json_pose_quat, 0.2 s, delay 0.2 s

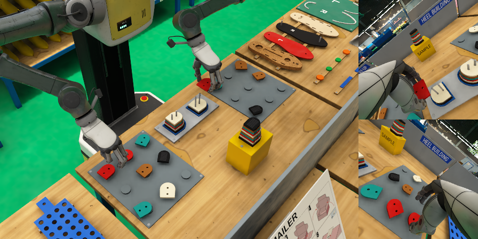R 520 -454 871, 0 0 -100, 100 7 0, 62, tips 12 12 134, 26 89 136, 7 89 136, -11 44 71. L 541 -28 913, 0 0 -100, -100 -1 0, 48, tips 13 -20 134, 26 -83 136, 7 -84 135, -11 -47 60. Base. Camera 1171 -839 1837, -46 49 -74, 73 68 0
{"right": {"position": [0.520, -0.454, 0.871], "rotation": [0.002, -0.682, -0.731, -0.001], "gripper": 0.062, "thumb": [0.012, 0.012, 0.134], "index": [0.026, 0.089, 0.136], "middle": [0.007, 0.089, 0.136], "ring": [-0.011, 0.044, 0.071]}, "left": {"position": [0.541, -0.028, 0.913], "rotation": [0.001, -0.710, 0.704, 0.001], "gripper": 0.048, "thumb": [0.013, -0.020, 0.134], "index": [0.026, -0.083, 0.136], "middle": [0.007, -0.084, 0.135], "ring": [-0.011, -0.047, 0.060]}, "base": [0.000, 0.000, 0.000]}

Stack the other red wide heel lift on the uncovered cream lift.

{"right": {"position": [0.517, -0.490, 0.853], "rotation": [-0.002, -0.674, -0.739, -0.001], "thumb": [0.012, 0.011, 0.134], "index": [0.026, 0.090, 0.136], "ring": [-0.011, 0.043, 0.071]}, "left": {"rotation": [0.001, -0.711, 0.704, 0.001], "gripper": 0.033, "thumb": [0.015, -0.040, 0.130], "index": [0.025, -0.074, 0.134], "middle": [0.006, -0.075, 0.133]}}
